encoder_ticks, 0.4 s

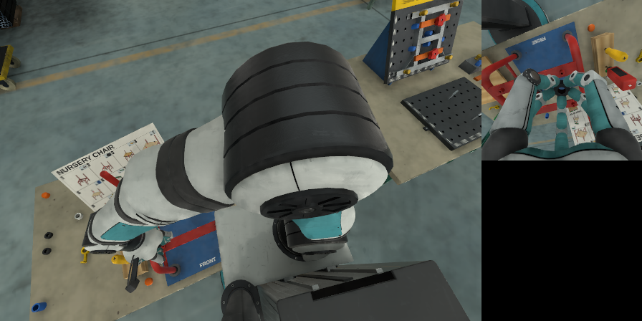R joints -81 13 127 0 40 53, 121 408 328, 0 0 -100, 88 48 0, 23, tips 0 -20 144, 18 -6 144, 11 16 144, -12 16 144, -18 -7 144. Torso joints 763. Base. Head -12 62. Camera 3 176 989, 46 -10 -88, -21 -98 0
1122,2199,3489,2048,2501,2646,23,0,-20,144,18,-6,144,11,16,144,-12,16,144,-18,-7,144,763,0,0,2048,1911,2753

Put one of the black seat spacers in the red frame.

1129,2208,3486,2062,2498,2627,8,0,-16,142,9,-2,140,5,7,139,-7,10,140,-8,-2,139,763,0,0,2048,1912,2753
